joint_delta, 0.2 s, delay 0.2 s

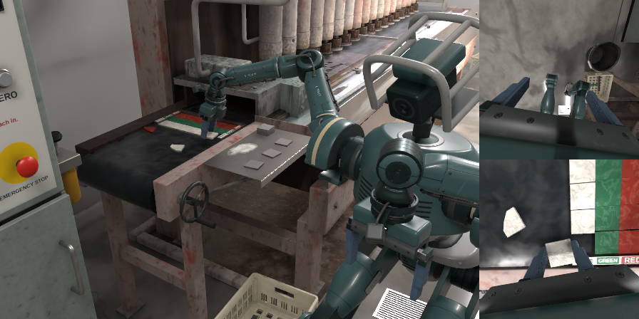R joints 47 141 -75 88 -61 64 16, 73 -734 839, 10 -24 -97, -92 -38 0, 47. L joints 129 36 -100 102 -57 97 -115, 395 132 930, 0 0 -100, 0 -100 0, 110. Torso joints 153. Base. Camera 955 395 1433, -61 -66 -44, -73 68 -2

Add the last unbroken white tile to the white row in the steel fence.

R494510470479506492550495
